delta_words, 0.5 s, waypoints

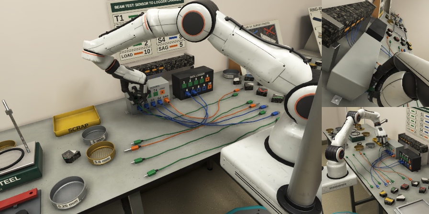R -151 449 882, -1 100 3, 94 0 35, 6, tips 21 53 176, 34 82 179, 9 80 178, -14 57 88, -30 56 79. Base. Camera 539, -4 49 87, 100 9 0

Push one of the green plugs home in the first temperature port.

R left 9 up 4 away 10 tipaway 1 close 6t504530488i496482493m499486493r500501493l500502494 B500500500
